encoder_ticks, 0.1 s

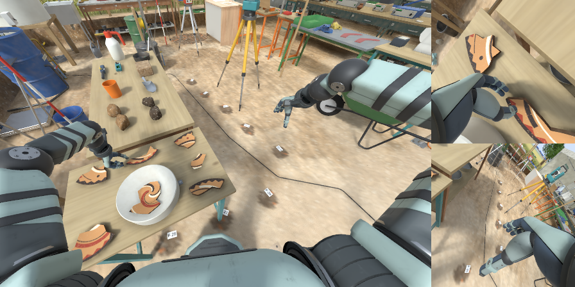R joints 144 50 39 98 53 -10 -41, 546 -319 1094, -8 8 -99, 100 -4 -8, 81, tips 13 -10 103, 18 89 104, 3 90 105, -11 90 102. L joints 101 39 37 56 56 -30 52, 552 415 864, 28 -51 -82, 39 -72 58, 31, tips 13 -18 104, 20 -61 105, 5 -62 105, -8 -34 55. Torso joints 766. Base. Head -6 52. Camera 130 -8 1492, 61 -6 -79, -10 -99 0
3681,2619,2497,3163,2649,1933,1584,81,13,-10,103,18,89,104,3,90,105,-11,90,102,3203,2486,2474,2691,2682,1706,2638,31,13,-18,104,20,-61,105,5,-62,105,-8,-34,55,766,0,0,2048,1981,2639

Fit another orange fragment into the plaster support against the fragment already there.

3682,2619,2497,3164,2650,1933,1584,81,13,-10,103,18,89,104,3,90,105,-11,90,102,3198,2496,2483,2706,2674,1724,2651,32,13,-18,104,20,-61,105,5,-62,105,-8,-34,55,766,0,0,2048,1982,2637
